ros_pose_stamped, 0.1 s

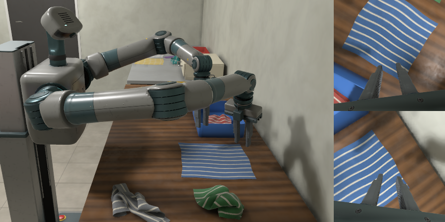R 775 -114 117, 15 17 -97, 75 -66 0, 36. L 635 45 117, 4 -17 -98, -79 -61 7, 36. Base. Camera 449 -1204 676, 2 93 -37, 100 -2 2
right_pose: {position: {x: 0.7748, y: -0.1137, z: 0.1170}, orientation: {x: -0.905, y: -0.409, z: -0.103, w: 0.048}}
right_gripper: {position: 0.0357}
left_pose: {position: {x: 0.6345, y: 0.0454, z: 0.1169}, orientation: {x: 0.896, y: -0.435, z: 0.057, w: 0.069}}
left_gripper: {position: 0.0363}
base: {forward: 0.0000, left: 0.0000, turn_left: 0.000}

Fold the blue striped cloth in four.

right_pose: {position: {x: 0.7832, y: -0.1052, z: 0.1054}, orientation: {x: -0.941, y: -0.321, z: -0.099, w: 0.039}}
left_pose: {position: {x: 0.6134, y: 0.0285, z: 0.1054}, orientation: {x: 0.935, y: -0.346, z: 0.039, w: 0.058}}
